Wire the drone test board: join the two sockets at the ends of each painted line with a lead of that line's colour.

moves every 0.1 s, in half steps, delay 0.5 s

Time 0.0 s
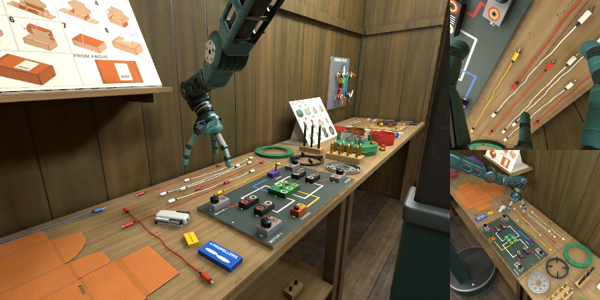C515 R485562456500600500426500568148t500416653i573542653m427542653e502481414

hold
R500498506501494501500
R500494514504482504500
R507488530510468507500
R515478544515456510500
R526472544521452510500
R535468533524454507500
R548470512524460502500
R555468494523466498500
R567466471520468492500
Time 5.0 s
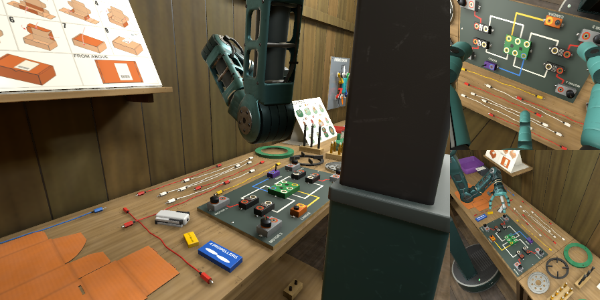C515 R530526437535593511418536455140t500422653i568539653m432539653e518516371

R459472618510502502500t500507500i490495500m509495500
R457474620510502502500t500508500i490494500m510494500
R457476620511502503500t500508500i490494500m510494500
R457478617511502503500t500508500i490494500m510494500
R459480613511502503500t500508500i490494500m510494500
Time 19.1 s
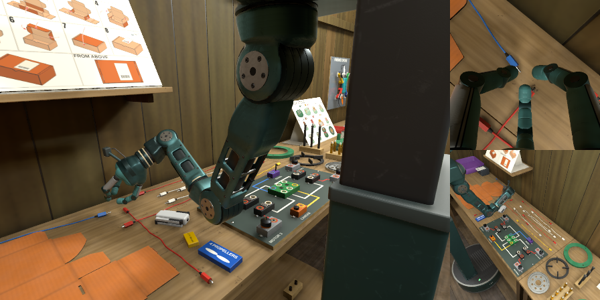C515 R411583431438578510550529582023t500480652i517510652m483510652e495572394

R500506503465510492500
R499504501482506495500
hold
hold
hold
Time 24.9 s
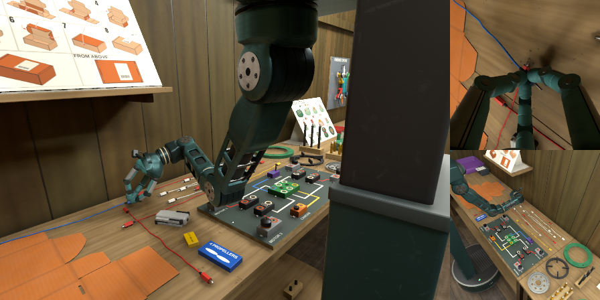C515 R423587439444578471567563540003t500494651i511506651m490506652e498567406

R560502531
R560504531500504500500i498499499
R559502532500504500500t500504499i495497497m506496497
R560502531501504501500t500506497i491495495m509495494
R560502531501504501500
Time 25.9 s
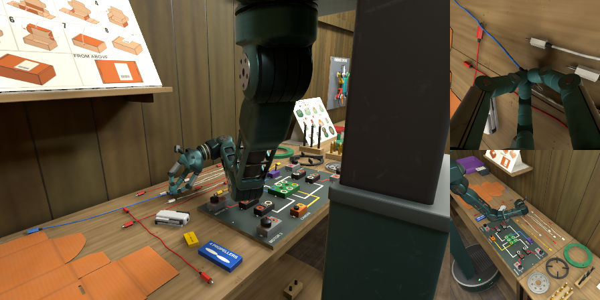C515 R454588455440576475567565536002t500496650i511506651m491505652e512567411

R506518503500500500500t500506497i491495495m510494495
R499520499t500503498i495497497m506496496
R499516499t500499500i498499499m502499498
Rm502499499
Rt500502499i495497498m506497497
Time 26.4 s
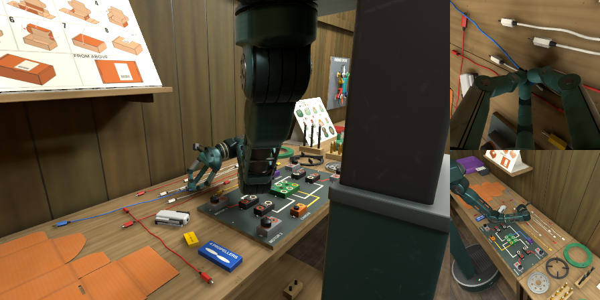C515 R469589462438575478568566533003t500494651i511506651m490506651e519564416

Rt500506497i492495495m509495495
hold
Rt500504498i492496496
Rt500499499i496498497m505497497
Rt500491501i502501500m498501500
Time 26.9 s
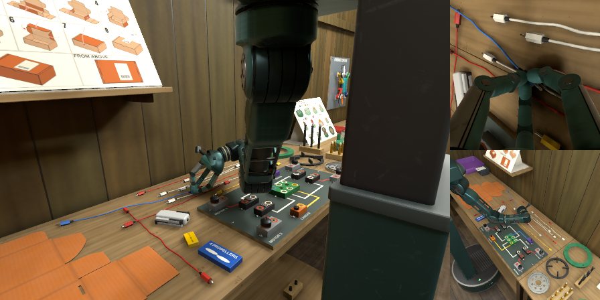C515 R470592463438575478567566534002t500495651i510506651m490506651e519564416

Rt500486502i507504501m493504501
Rt500487503i508504503m492505502
Rt500493501i509505503m492504502
Ri510506504
Ri511506504m499501500
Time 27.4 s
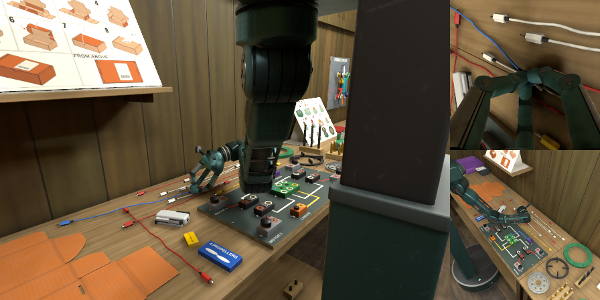C515 R470592463438575478567566534002t500495650i510506651m490506651e519564416

R499504501i512507505
R499494501i513507505m501500500
R499482501i513508505
R499464501i511506503
R499452501501500501500t500502500i498499500m502499500
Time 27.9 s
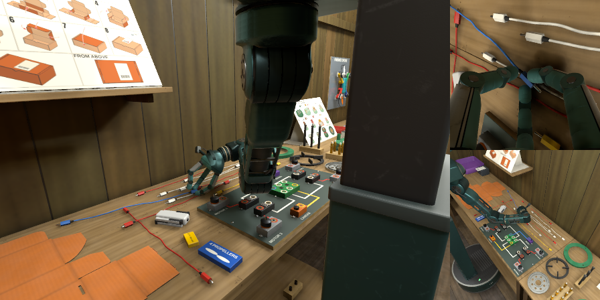C515 R470592463438575478567566534019t500481652i511506650m482510652e519564416

R500454503511500503500i492495497m503498499
R498464507523498503500t500505498i486492495m507496497
R495466521540498503500t500501500i494497498m501499500
R488464537549496502500t500502499i497498498m502499499
R485466554555494499500t500498501i501501501m498501501
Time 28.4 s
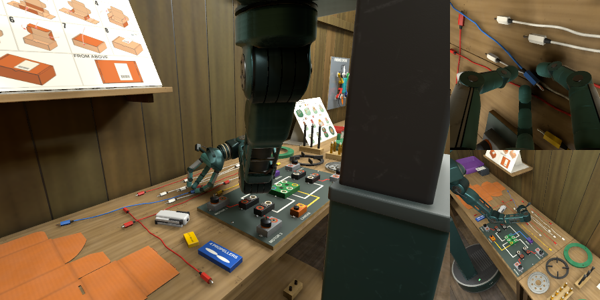C515 R470589463438575478568566533028t500481652i524514655m483510652e519564416

R483470566555492497500t500501500i498499500m502499500
R482476582557492495500t500504499i494497498m506497498
R480482592557492492500t500499501i501501501m498501501
R477486594557492490500
R479490590554490490500
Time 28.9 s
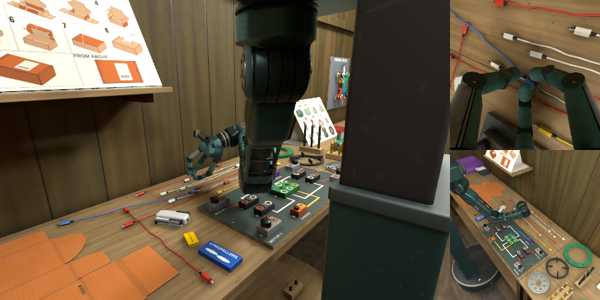C515 R468578468437577496566556550015t500484651i514508651m487508651e519564416

R485494568544490491500
R491498539533492493500
R497500517518496496500
hold
hold
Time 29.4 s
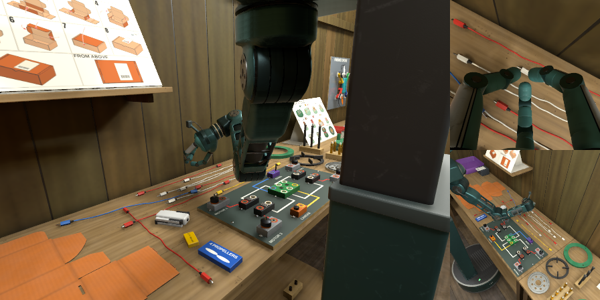C515 R464573490440574530563521575015t500484652i513508652m487508652e515557424

hold
hold
R500492500e500494500
R500480500e500482500
R500466500e500468500
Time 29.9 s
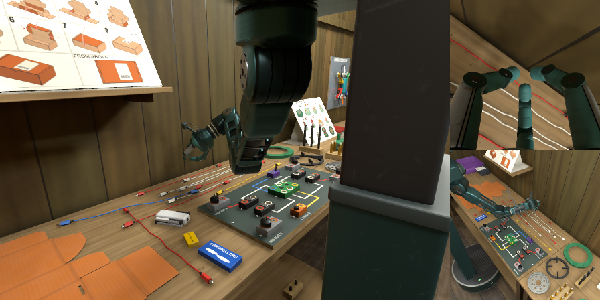C515 R461572500441568544559499581018t500483653i515508652m485509652e513554427

R499456499e500460500
R499446499e500454503
R500450500e499454501
R500456500e500456500
R501460499e501458499
R500458500e500458500
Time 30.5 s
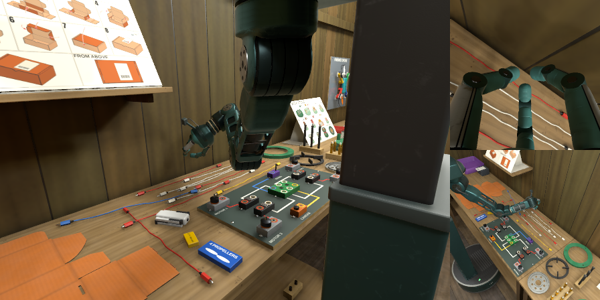C515 R461567500441568544559499581018t500483653i515508652m485509652e513551427

R500456500e500458500
R500460500e500458500
R500458500e500456500
R500456500e500456500
R500458500e500458500
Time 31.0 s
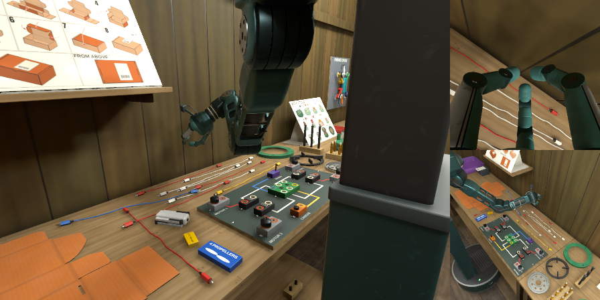C515 R461554500441568544559499581018t500483653i515508652m485509652e513539427

R500458500e500458500
R500460500e500458500
R500462500e500460497
R500472500e501462496
R500486500
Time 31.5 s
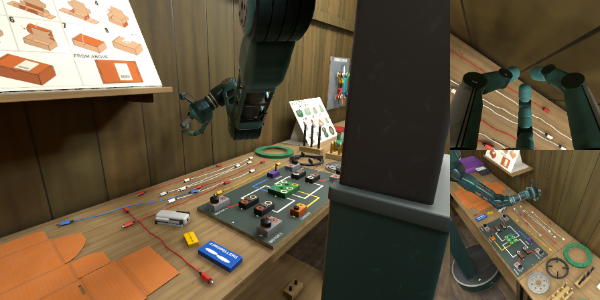C515 R461543500441568544559499581018t500483653i515508652m485509652e513528427

hold
hold
R500496500
hold
hold
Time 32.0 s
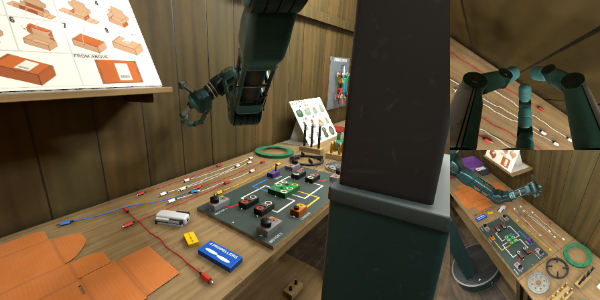C515 R461534500441568544559499581018t500483653i515508652m485509652e513518427

R511496489507498499500
R526494472518496496500
R547500451533496491500
R560506433547496485500
R566514419554496478500
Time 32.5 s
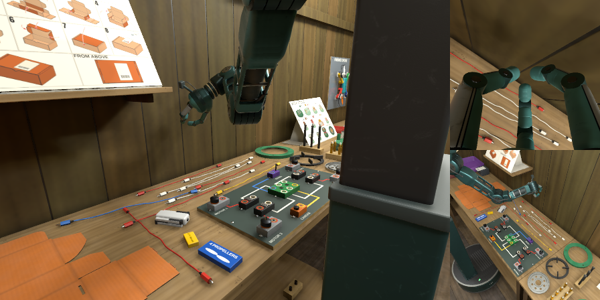C515 R462534500441568544559499581018t500483653i515508652m485509652e513517427

R565520415554498473500
R558526416550496465500
R551530417547494460500
R544534421542490454500
R537536423535488450500
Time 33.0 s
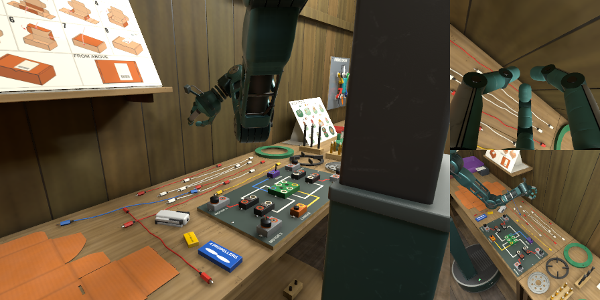C515 R472534490445559559556473579018t500483653i515509652m485509652e517527416

R529538430528482445500
R521538438522476445500
R514538448516472445500
R508538453512470446500
R503538458509466446500
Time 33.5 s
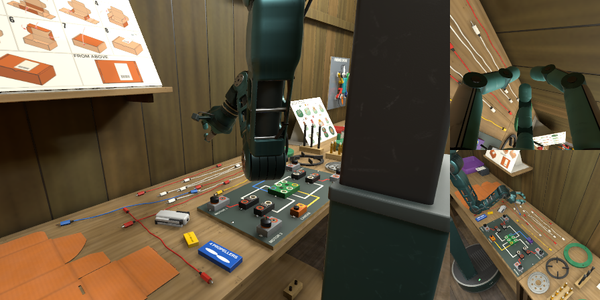C515 R486542469458546578534428560018t500483653i515509652m485509652e520541385

R499538462506464449500
R495536469504462449500
R491536473502462451500
R486534480502460451500
R482534484501460452500
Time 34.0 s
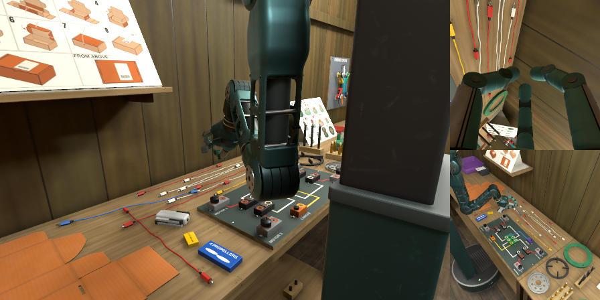C515 R490551454462551577482414548018t500483653i515509652m485509652e521544366

R478534488498460452500
R475532494497460450500
R470532498497460450500
R466532502494462450500
R460532508492462449500
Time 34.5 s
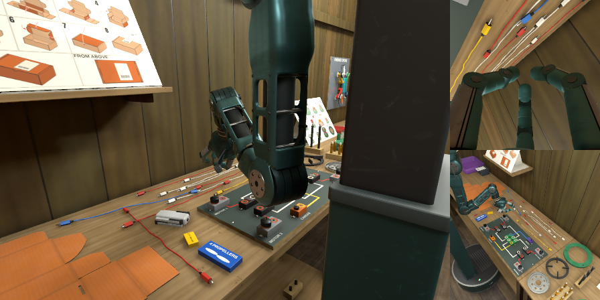C515 R488561447463565566433432529018t500483653i515509652m485509652e523544361

R456532515491464450500
R453530521488466447500
R449528525485470447500
R447526529481474449500
R449524533477480450500
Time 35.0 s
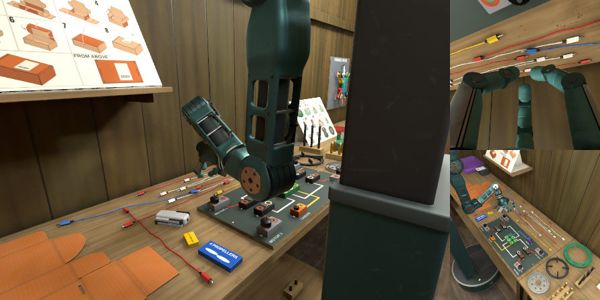C515 R481570445475582552405469502018t500483653i515509652m485509652e519544368

R451520533475482454500
R453518535475482460500
R460514531479486470500
R467510524485488481500
R480508514492492491500
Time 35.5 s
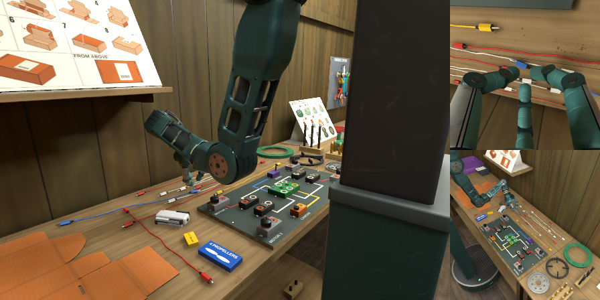C515 R470578451503593536404513476018t500483653i515509652m485509652e502540382

hold
R500502500500500500500
hold
hold
R522528512493510496500
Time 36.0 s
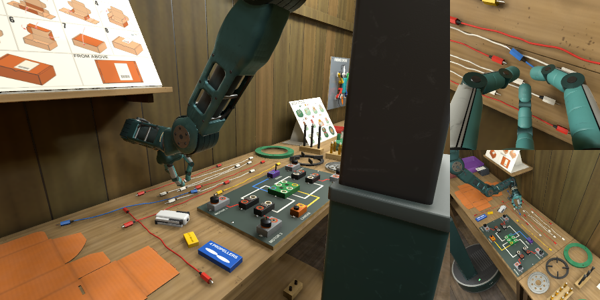C515 R460581458526594522415533460018t500483653i515509652m485509652e482527397

R542552523486518494500
R539552520487514496500
R518536510
R504520501
R500512497
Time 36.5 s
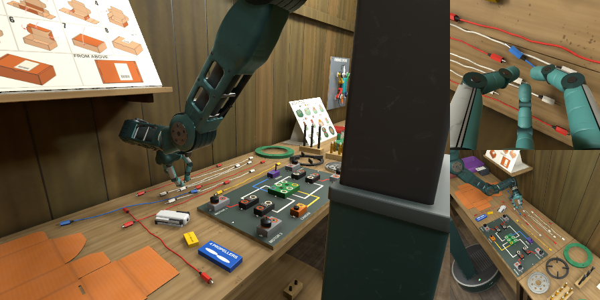C515 R459582458527594521415533459018t500483653i515509652m485509652e480526398

R504510499
R508510503
R513508507
R514506506i498499500m502499500
R513506504i496498500m504498500
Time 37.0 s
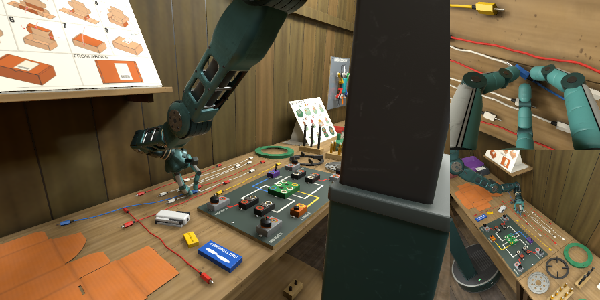C515 R466592462531594512413533464018t500482653i515509652m485509652e478520406

R510506502
R507506502i501501500m504498500
R507506502t500505498i493496496m507496496
R507504502
R506502500i492495496
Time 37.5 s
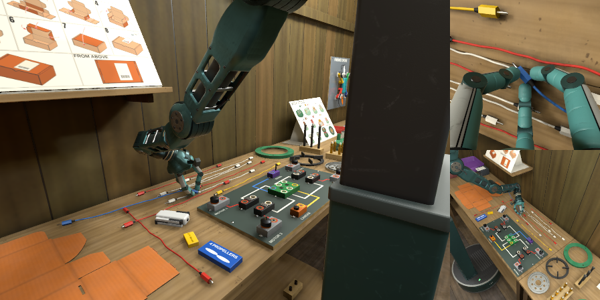C515 R468593462531594513413533464016t500484652i514508652m486508652e479520406

R503496500t500505498i492495496m507496496
R501490499t500506498i491494496m508495496
R501478499t500507497i490494495m509495495
R500466500i489493494m511494494
R500456500t500505497i488493493m512493493
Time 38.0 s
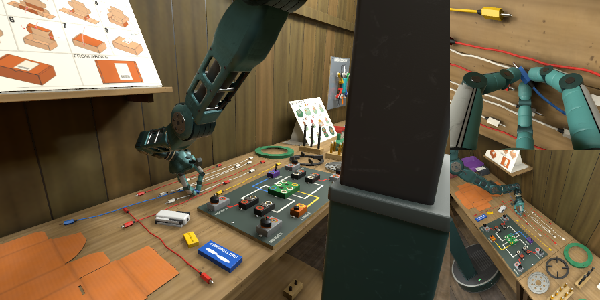C515 R469593463531594513413533464012t500485651i512507652m488507652e480521406

R500456500t500506497i487492492m513493493
R501470499t500507497i485492491m513493492
Ri485491491m514492492
Rt500508496i484491490m515492491
Ri483490489m516492490
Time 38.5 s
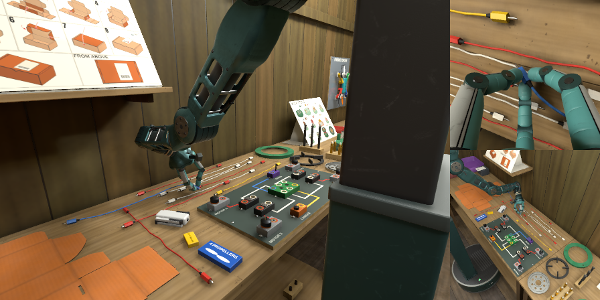C515 R469588463531594513413533464010t500487651i512507652m489506652e482523404

Rt500509495i481490488m517491489
Rt500510495i481489488m518491489
R507496496501500499500i480489487m519490488
R521488485501502496500t500511494i479488486m520490487
R536482476504502499500i478488484m521490486
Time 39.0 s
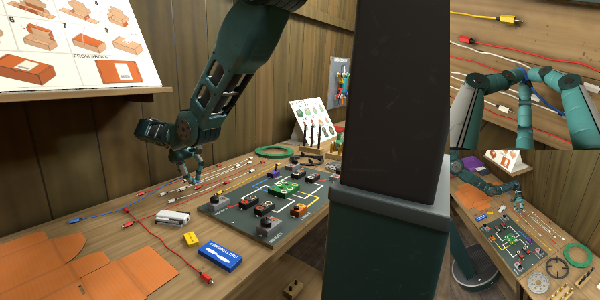C515 R470583463531594512413533464008t500488650i511507652m489506651e483525403

R543478472511502506500t500512493i477488484m522489485
R543478472517504514500t500513493i476487483m523489485
R541480474521506522500t500514492i475487482m524488483
R546480475521506524500i474486481m524488483
R557478473518508527500t500515491i473486480m525488482
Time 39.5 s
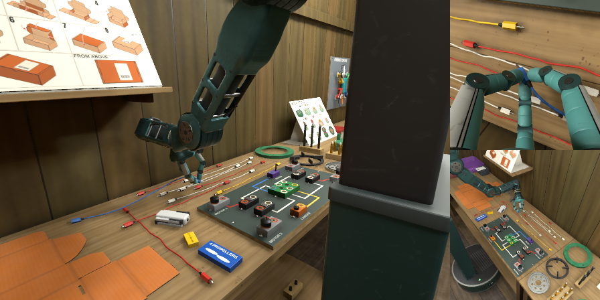C515 R472581461532594513413535465008t500489650i511506651m490506651e484526402

R571472470517512529500i472485479m526487481
R585468467515516527500t500516490i472485478m527487480
R595466472512518524500t500517490i471485477m528487479
R601466477508522523500i470484476m529486478
R604468483507526521500t500518489i469484475m529486477
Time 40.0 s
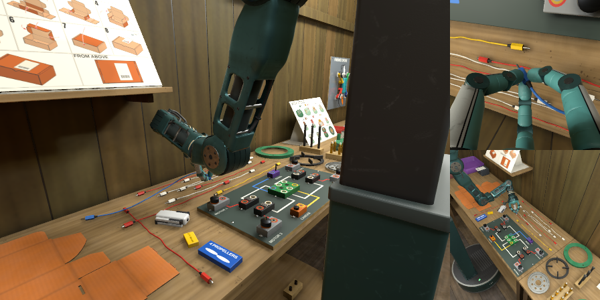C515 R483576455518595527407525473007t500489650i511506651m490506651e499537388

R605470490505530520500i468483474m530486476
R606474497505530517500t500519488i468483473m531485475
R606476506505528517500t500520488i467483472m532485475
R606480514504526516500t500520487i466482471m532485474
R606482526504526516500t500521486i465482469m533484472
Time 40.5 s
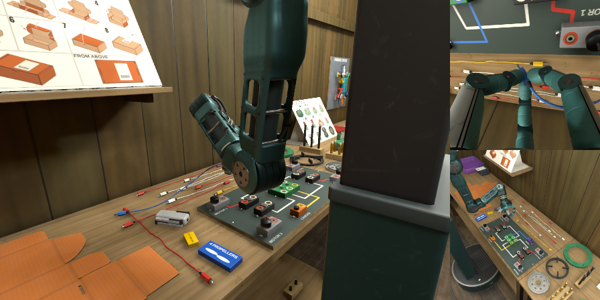C515 R506568448500593536401504490006t500489650i511506651m490506651e516543374

R603486537503522517500i465482468m534484471
R600490545500516517500t500522485i464481467m534484470
R591494557494508520500t500523485i463481466m535483469
R580500568490500524500t500523484i463481465m536483468
R561504572484492527500i462481464m536483467
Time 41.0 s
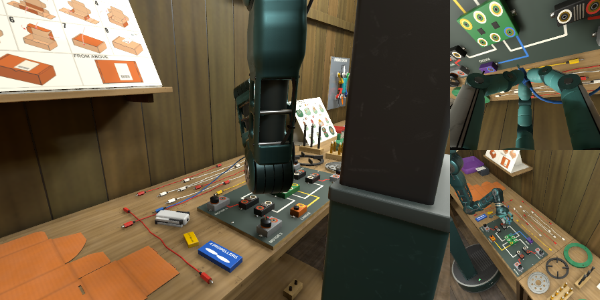C515 R533562449494591540402487514006t500490650i510506651m490506650e520543372

R539508566481488527500i462481464m536483467
R519508557477488525500i462481464m536483467
R506508547474490522500i462481464m536483468
R499508545474490522500i462481464m536483468
R492512547477488519500i462481464m536483468
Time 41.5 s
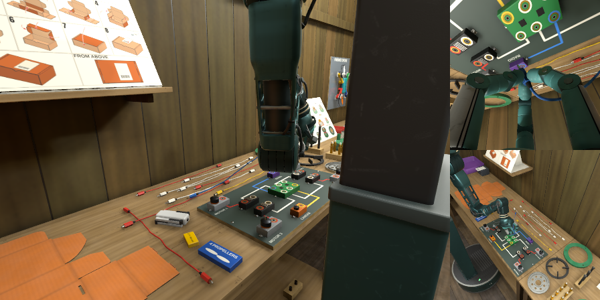C515 R555560463480591537408470523006t500490649i510506651m490506650e530539391

R478518555487486515500i462481464m536483468
R458524566503484509500i462481463m537484467
R447536563511486503500t500523485i462481463m537484467
R453554549513488499500i462481463m537484467
R467566529510494499500i462481463m537484467
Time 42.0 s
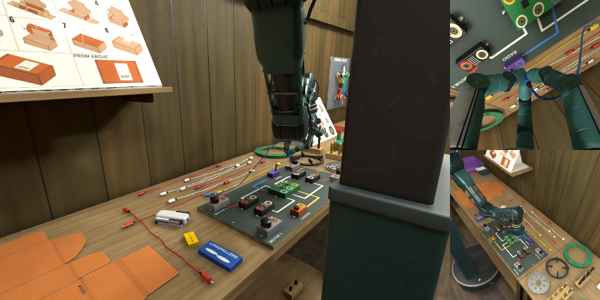C515 R558562476456589514414454522006t500490649i510506651m490505650e542526413

R484564512i461481463m537484467
R497546503503500500500i461481462m537484467
R501522499t500522485i461481462m537484467
Ri461481462m537484467
Ri461481462m537484467
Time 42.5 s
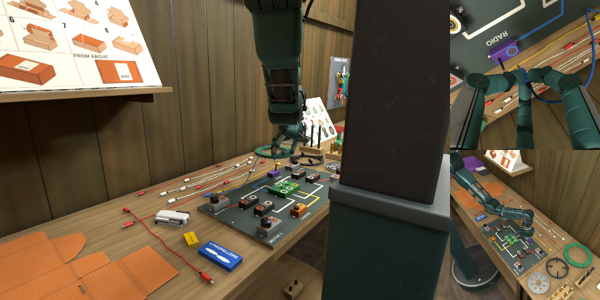C515 R548572490450586510414449510006t500490649i510506651m490505650e541517423

Ri461481462m537484467
Ri461481462m537484467
Ri461481462m537484467
Rt501522486i461481462m537484467
Ri461481462m537484467
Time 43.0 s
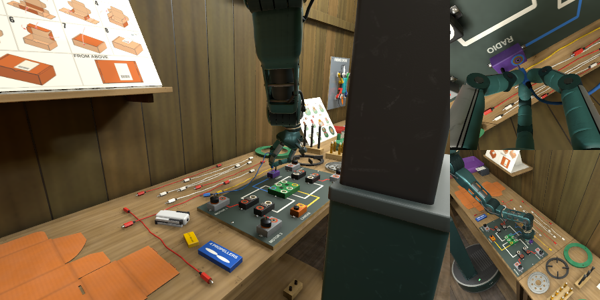C515 R547579491450586512414449509006t500490649i510506651m490505650e540518423

R499500499499500499500i461481461m537484467
R499502496496498496500i461481461m537484467
R497504494494496494500i461481461m537484467
R497504497496498496500i461481462m537484467
R499506499i461481462m537484467
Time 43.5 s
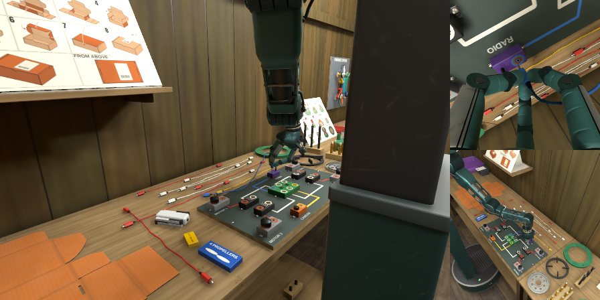C515 R547579491450586512414449509006t500490649i510506651m490505650e540518423

R500508500i461481462m537484467
R500508500t501521486i461481462m537484467
R500504500i461481462m537484467
Ri461481462m537485467
Ri461481462m538485467
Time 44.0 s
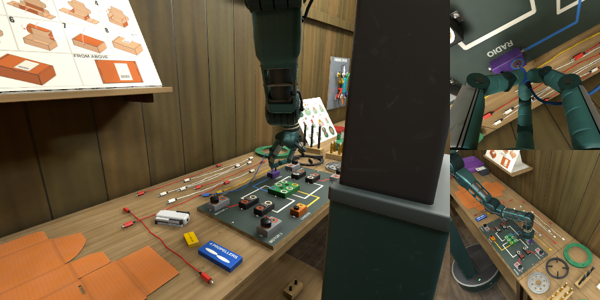C515 R547580490453588508413452509006t500490649i510506651m490505650e539518424

Ri461481462m538485467
R500502500i461481462m538485467
R499506499i461481462m538485467
R497510500t501521487i461481462m538485467
R497512500t501521487i461481462m538485467
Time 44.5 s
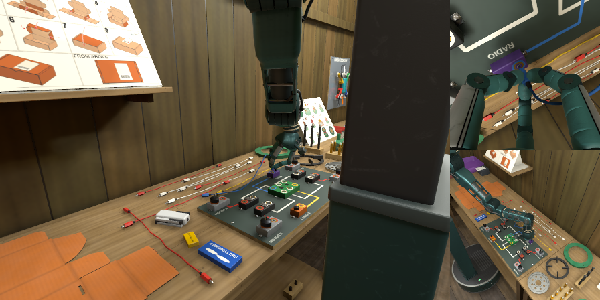C515 R547582490453588508413452509006t500490649i510506650m490505650e539518424

R497514500t501521487i460481461m538485467
R497514500t501521487i461481462m538485467
R497516500i461482462m538485467
R497518500i461482462m538485467
R494520500t501520487i461482462m538485467
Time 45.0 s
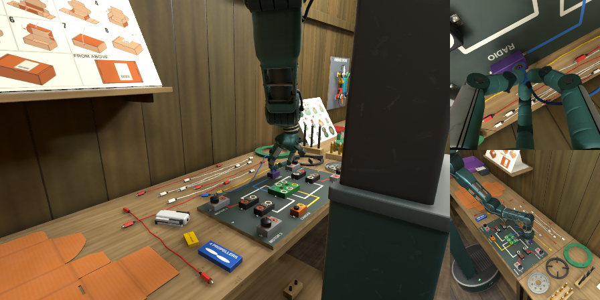C515 R547583490453588508413452509006t500490649i510506650m490505650e539518424

R494522500i461482464m538485467
R492524500i461482464m538485467
R493524501497500500500t500525482i465480467m534480468
hold
hold
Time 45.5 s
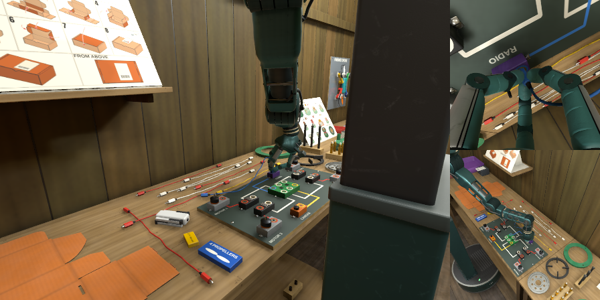C515 R547584490453588509413452509006t500490649i510506650m491505650e539517424

hold
R496512499
R499504499
R500500500
R500498500t500519488i471483477m528484478
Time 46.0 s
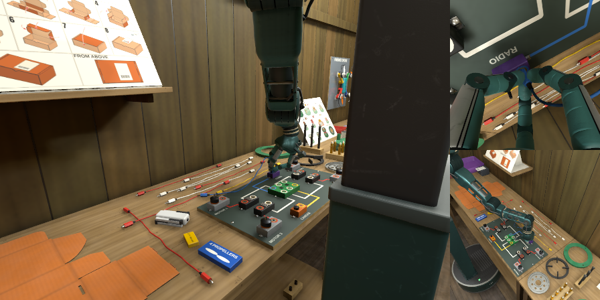C515 R547585490453588509413452509005t500491648i511506650m491505650e539516425

Rt500507496i489494494m510494494
Rt500500499i499500500m500500501
Rt500499500i501500500m499500500
Rt500500499
hold
